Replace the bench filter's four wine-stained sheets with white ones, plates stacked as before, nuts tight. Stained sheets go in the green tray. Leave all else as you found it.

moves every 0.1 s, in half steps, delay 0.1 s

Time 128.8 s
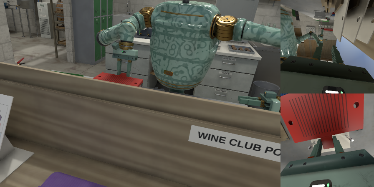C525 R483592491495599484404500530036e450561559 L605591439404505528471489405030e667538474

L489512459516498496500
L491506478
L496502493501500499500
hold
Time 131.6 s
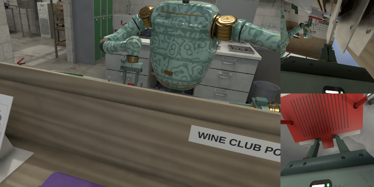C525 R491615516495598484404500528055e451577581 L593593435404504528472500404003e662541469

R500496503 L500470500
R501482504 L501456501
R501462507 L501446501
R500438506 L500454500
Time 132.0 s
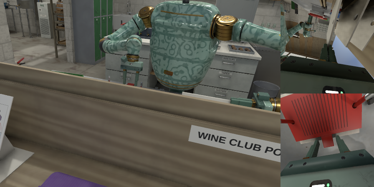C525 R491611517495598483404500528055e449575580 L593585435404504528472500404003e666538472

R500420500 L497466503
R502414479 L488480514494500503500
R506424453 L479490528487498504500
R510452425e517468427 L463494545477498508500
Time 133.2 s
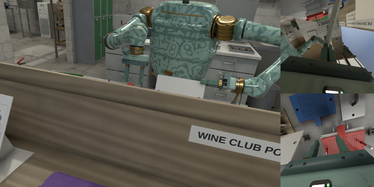C525 R496594473495599485404500529055e464561544 L567581464403503525477450416003e671535479

R517512413 L436516566463502510500
R513510435 L436518566463500510500
R509508456 L436518566463500510500e458524458
R502504479 L436518566463500510500e449528454
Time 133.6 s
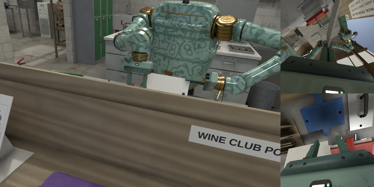C525 R500596456496599484404500529055e480558532 L552584479403502524482426435003e664540470

L434518564464500509500
L433520563464500509500
L431516561463500510500
L430516557463500510500
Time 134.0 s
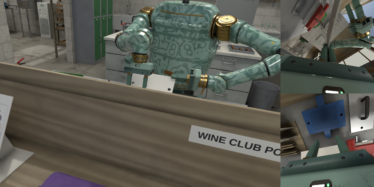C525 R500596455495599483404500529055e480559531 L538588492403501524488411456003e652550463

R500500500 L427516554463500510500
L425514551463500510500e435580498
L425514551466500510500e431576502
L428514549466500510500e430570508
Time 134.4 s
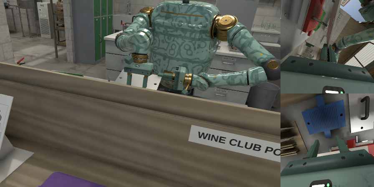C525 R500596455495598483404500529055e480559531 L523591503403500524495402480003e638566462

L435512542469498510500e435558509
L451508532476498506500
L465506521484498504500
L483504511491500503500
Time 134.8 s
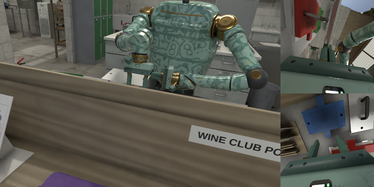C525 R500596455495598483404500529055e480558531 L512593510403499523501400497003e627575463

hold
hold
hold
L500502500
L500508500
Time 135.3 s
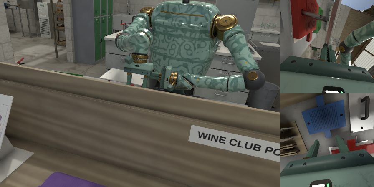C525 R500596455495598483404500529055e480558531 L511594511403499524501400499003e626576463

L500514500
L500520500
L501522501
R501502501 L501526501
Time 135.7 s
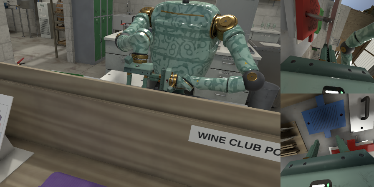C525 R500596455495598483404500529055e480558531 L511597511403498524501400499003e626578465

R501518501 L500538503
R503538500 L499552501
R503566500 L500550500
R503584500 L500540500
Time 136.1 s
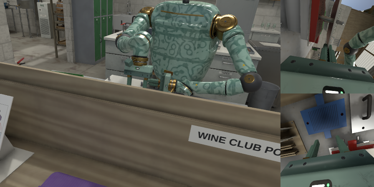C525 R500602455495599483404500529055e482562532 L511606511403498524501400499003e624581467

R503592500 L501528501
R504584499 L501520501497500500511
R503566500
R503548500 L500500500
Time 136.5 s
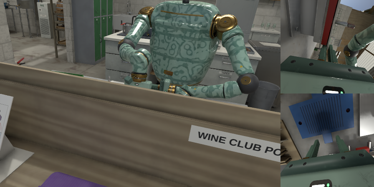C525 R500619455495599484404500529055e485568534 L511611511403498524501400499014e623582467

R501536501
R500530500 L503498500
R500518500 L517500498
R501506501500500500460 L530500494
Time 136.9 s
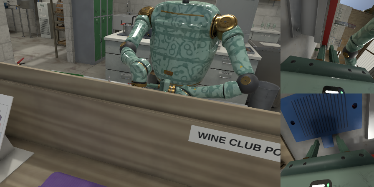C525 R500628455495599484404500529055e487570534 L511611511403499524501400500014e624581467

R501498501500500500460 L534498493
R500498500500500500460 L534498493503500500516
R500498500500500500490 L533490488507498499500
R500494500500500500490 L537482481513500496500e529466484
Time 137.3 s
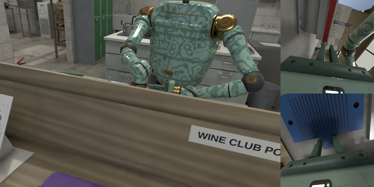C525 R500628455495599484404500529035e487570534 L518611509403499524501400499019e629579466

R501482501500500500490 L553470469523500492500e542444477
R500464500 L569462460530500491500e557428479
R500444500 L579458456536500491500e567418487
R500424503 L582456453537500490500e569414495
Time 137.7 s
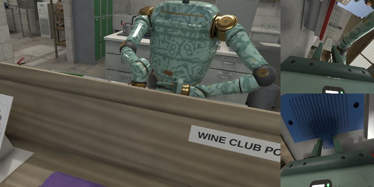C525 R501624455495599484404500529036e486569534 L531605502403500523495402481030e642564462

R497408503 L582458450537500490500e571414505
R496400507 L581462446538500491500e567420516
R489402524 L581466440538500491500
R480412546 L581472438536502491500
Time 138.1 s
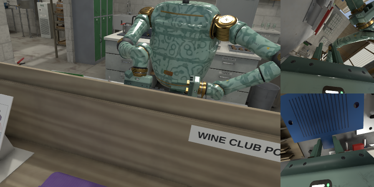C525 R500608456495599484404500529036e482564533 L546598492403501523489410458030e653550464

R467438570 L580476433536502491500
R459462585 L580480428536500491500
R456484593 L579486423534500490500
R456490596 L578490419534502490500
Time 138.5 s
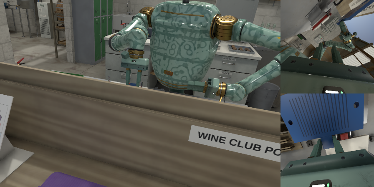C525 R493594471495598483404500529036e465563544 L565592476403502524482426435030e668538475

R459494591 L576492418536502491500
R462496582 L575494416536500491500
R471496563 L575494416534500490500
R480496543 L575494416534500490500
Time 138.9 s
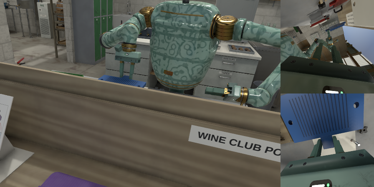C525 R485593489495598483404500529036e452562557 L580591459403503525477447419030e671536478

R492498521 L575494416534500490500
L575494416533500491500
L568496412534500490500
L557500411536500491500
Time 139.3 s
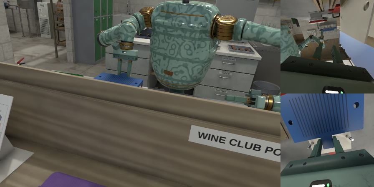C525 R484593492495599484404500529036e451562559 L596590441404504527473470409030e668537474

L533506412536500491500
L510512417531500490500
L494512435523500492500
L487510457516500496500
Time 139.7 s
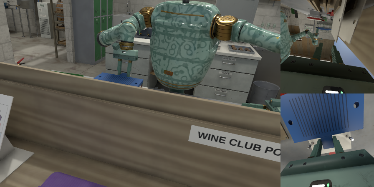C525 R484593492495599484404500529036e451562559 L602591423404505528471495404030e656544464

R500496503 L489506480
L496502493503498500500
hold
hold
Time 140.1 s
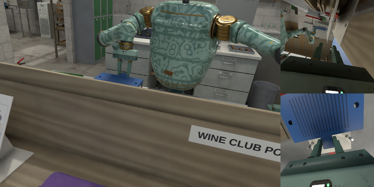C525 R483593492495599484404500529036e451562559 L600593419404504528472500404030e652546462

R505500517e498508510 L484500504500500500490
R510500534497498503500 L467500509
R516502559 L460500513e501486499
R522504576 L464500512500498500500
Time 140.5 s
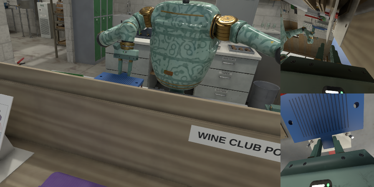C525 R485593497494598483404499528036e449563564 L596593420404504528472500404020e652545462

R524506581 L467500509
R523504577 L473502509
R518502560 L483500505
R513502540 L494500503499500499480
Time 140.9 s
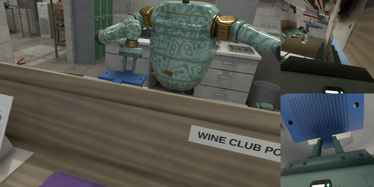C525 R489594511494598483404499528036e445562570 L590593422404504527473500404020e653544462

R508508520
R504516507e508524512
R501522501e511530512
R500524500497500500500
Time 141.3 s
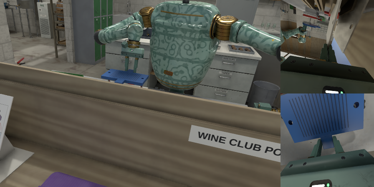C525 R491597517494598483404499528036e445565574 L589593422404505527472500404003e653544462

R500536500
R500546500
R500546500
R500536500
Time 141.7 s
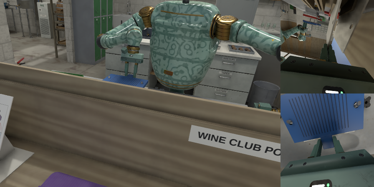C525 R491606517495598483404499528036e448573578 L589593422404505528472500404003e653544462

R501524501
R501518501500500500519 L500496500
L500484500
L500470500
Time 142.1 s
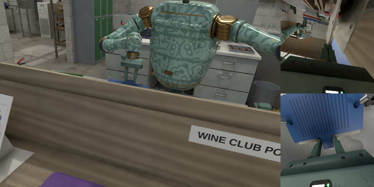C525 R491611517495598484404499528055e450576580 L589593422404505528472500404003e653543462

L501456501
R500496503 L501448501
R501480504 L501454501501500501500
R501458507 L498466504
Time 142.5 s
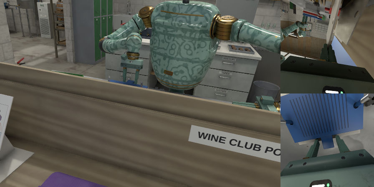C525 R491610517495598483404499528055e449575579 L589584422404505527473500404003e658539465

R501430501 L491478520497500503500
R500414489e476432457 L483484540490500504500
R506430453e498448436 L472484567486500505500
R510462417e522474422 L463482587481500506500
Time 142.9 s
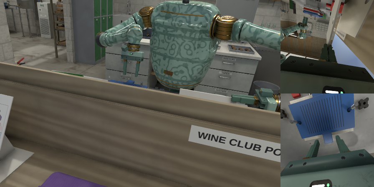C525 R491596515494598483404500528055e446563571 L587579428404504527473496404003e664537471

R512484393e541494415 L457484600477500508500
R512494387e552504418 L453486605474502508500
R514500386e559510423 L451492600474502508500
R515502387497502500500e568510426 L453500593471502508500
